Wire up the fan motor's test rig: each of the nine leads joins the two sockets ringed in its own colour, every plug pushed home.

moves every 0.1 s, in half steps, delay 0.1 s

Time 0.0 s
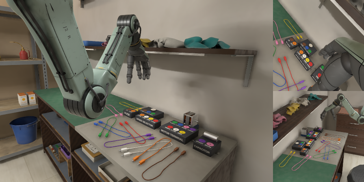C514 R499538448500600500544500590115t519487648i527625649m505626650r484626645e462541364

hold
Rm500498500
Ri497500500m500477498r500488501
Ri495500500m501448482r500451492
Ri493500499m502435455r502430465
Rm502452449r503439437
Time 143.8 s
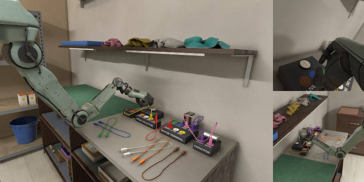C514 R520601523540591512590464475002t523549627i522586635m508553585r487549576e419597459

R500506545451446491500t500489502i501497497
R498506546450448489500t500498500i501494499
R496506545452448488500i501494500
R494506546453448486500i501494500
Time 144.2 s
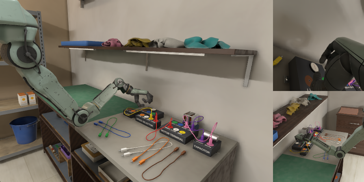C514 R520602531543590493588460527014t522535629i523584631m508552589r487548579e420596461

R494510546452448484500i501495500
R495512547451450482500t501507497i501491496m500500499r500500499
R496514547451450482500t500498500i500499499m500500501r500500501
R496518549453450481500t500499500i500498500m499500500r500501500
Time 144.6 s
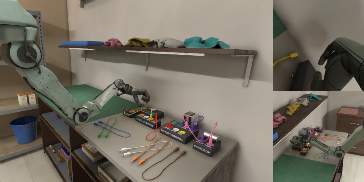C514 R520604540558579480564470571009t522537628i524577630m508553589r487548579e420595463

R496524551454454480500t501506498i502492498m500500498r500501498
R499530547460462487500t500499501i500501501m499500500r500501500
R499532538470472493500i499503501m500500501r500500501
R499520521486486498500
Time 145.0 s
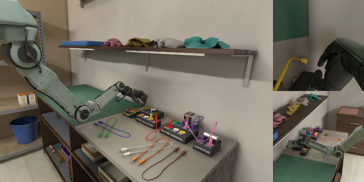C514 R520608551575563478533494594002t523541627i525571628m508552588r487549578e421592467

R498506505497496499500
R500498500
hold
R500504500
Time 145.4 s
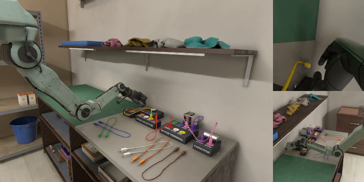C514 R520611554577560478527500596010t522536629i523577630m508552590r487549580e421591468

R501522502499496498500
R503540501498492496500
R502542499499494498500
R500532500t500502500i500499500
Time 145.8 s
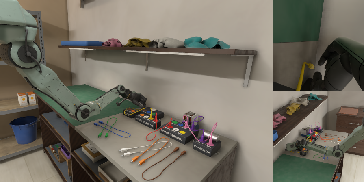C514 R520615554578559480524500597010t522536629i523577630m508552590r487549580e421592467

R500516500500498500500t500505500i501495500
hold
Ri500495500
Ri500495500
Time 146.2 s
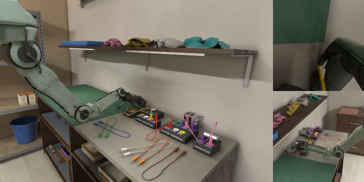C514 R520619554579558482523500597005t522539629i524574631m508552590r487549580e420593466

Ri501495500
Rt500502500i501495500
Rt500500499i500498499
Rt501504498i501495497m500500497r500500498
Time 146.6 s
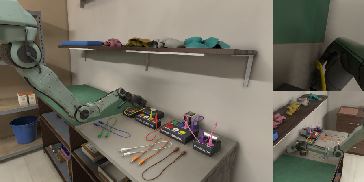C514 R520619554579558482523500597002t522540629i524571631m508552590r487549580e420593466

Rt501507496i501492495m500499496r500500496
Rt501509496i502491495
Rt501509497i502490496m500500496r500500496
Rm500500496r500500497
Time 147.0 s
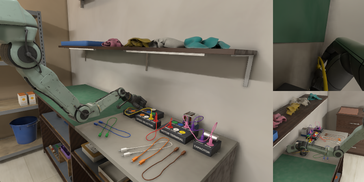C514 R520619554579558482523500597000t523543627i524569630m508552586r487549577e420593466

Ri502490495r500500497
Rm500500496r500501497
R501498497t501510495i502488493r500501497
R500468496503502501500t501512494i502486492m500500496r500501497
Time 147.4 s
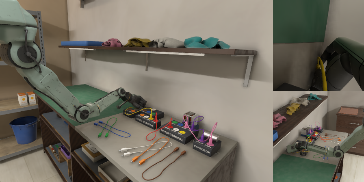C514 R520619554579558482523500597000t523543628i525569631m508552582r487549573e420593466

R500428496506504504500t501510495i502488493m501500496r500501497
R497394486512508510500t501509496i502489494r500501497
R496380473516514514500t501507497i502491495m500501498
R491384455520516517500t501509496i502489494m500502499r500501498
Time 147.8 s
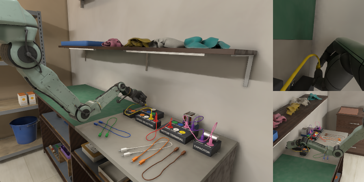C514 R520605552576562482526496597000t523543628i525569631m508552577r487551569e422592466

R486390440521518521500t501510495i502488493
R479408419522520522500t502512495i503486492
R475426401526522525500t502512494
R470450387529522526500
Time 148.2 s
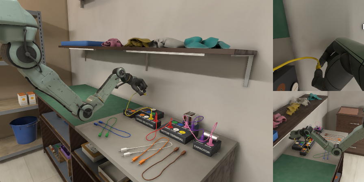C514 R516582539564575485539485591000t523543628i524569631m508554576r486552567e425591465

R473464379529524526500
R482474375530526528500
R490478373530526530500
R502484369531526531500
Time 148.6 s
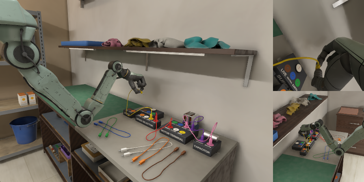C514 R509574514547588495557474578000t523543628i528568631m508554576r487552567e428596454

R515490369533526530500
R527494375533526530500
R535498382530526530500
R546500385530524530500
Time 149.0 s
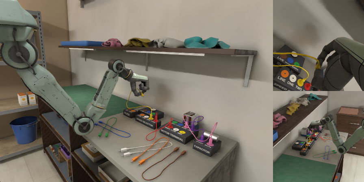C514 R511571487527596512576471558000t523543628i528568631m508554576r487552567e434598439

R555500387530524530500
R572498393530526530500
R585494402531526527500
R599488421530524525500t501508497i498490494m500500499
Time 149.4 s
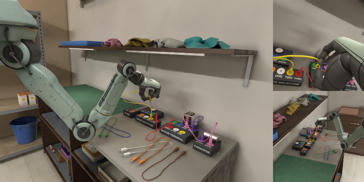C514 R522571463509594532591479536000t523543628i528568631m508554576r487552567e443595423

R611484440530524525500t502510496i499488493
R614490463528522524500t502511495i500487492
R609502481526522521500t502513494
R598528491524520517500
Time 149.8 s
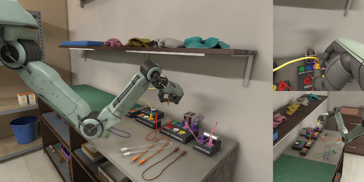C514 R545568450498585553598493516000t524542628i524568631m508554575r487552567e456584413

R582568495522520518500
R561604496522520518500
R538622499521518514500
R518620500517516512500
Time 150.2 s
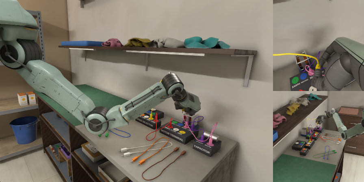C514 R563581448494573568600507502000t524542628i524568631m508554575r487552567e460579410

R507604501511512508500
R501574502504506504500
R499536503
R499510503499502498500t501513494
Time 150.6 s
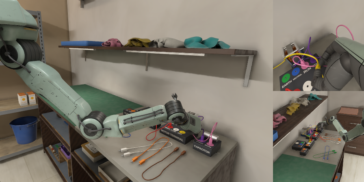C514 R566602448494565576599515495000t524542628i524568631m508554575r487552567e456584410

Rt500509496i502490495
Rt499507497i501493496
hold
hold
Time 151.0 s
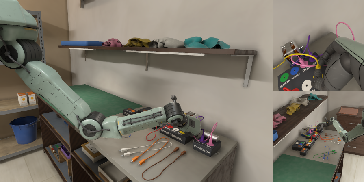C514 R566603448495565575599514494000t523542628i524568631m508554575r487552567e455585410

hold
hold
hold
R497498504493500495500
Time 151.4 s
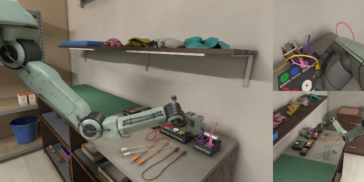C514 R566603448495566575599514494000t522543628i524569631m508554575r487552567e455585410

R496498506484500490500
R494498510478500487500
R492498511475500486500
R494500510478500487500
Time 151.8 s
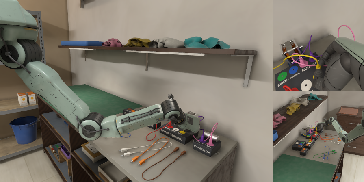C514 R566603449500573568600507493000t522543628i524569631m508554575r487552567e453587413

R497500508481498489500
R498504505
R498506501497500499500
R498508501
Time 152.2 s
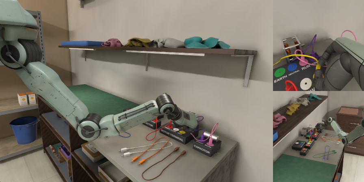C514 R565604450505582558600498494000t522543628i524569631m508554575r487552567e451589416

R500508500
R500508500
R500508500
Ri502492496
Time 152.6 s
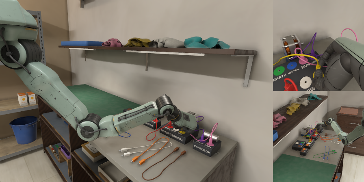C514 R565605450505582557600498493000t522543628i524569631m509554575r487552567e450589416

hold
Rt501508497i502491496m500500501
Rt501510496i501490494
Rt502513494i502486492r500500501
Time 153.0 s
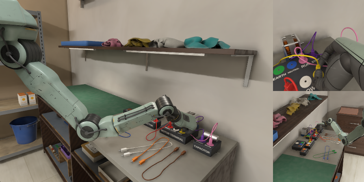C514 R565606450505582557600499493000t522543628i525568631m508554575r487552567e450590416

R501506502t503520489i504480487m500500501
R501512502t503522488i504479486
R501516502t504524486i505477484
R501514502t504526484i505475482m500500499
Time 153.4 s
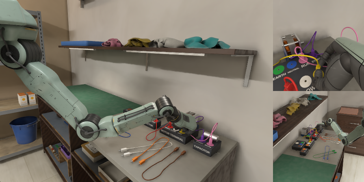C514 R565607450505582557600498493000t522543628i525568631m508554577r486552568e450590416

R499516503
R499518503r500500499
R499520503
R499518503
